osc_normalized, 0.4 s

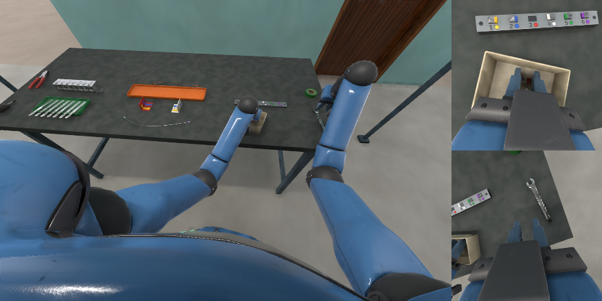R 706 -253 142, 44 -3 -90, -6 -100 0, 26. L 691 36 24, 58 -7 -81, -12 -99 -1, 26. Camera 98 17 616, 53 13 -84, 24 -97 0

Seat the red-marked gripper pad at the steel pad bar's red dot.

[0.000, 0.000, 0.000, 0.000, 0.000, 0.000, 0.45, -0.002, -0.002, 0.000, 0.000, 0.000, 0.000, 0.78]
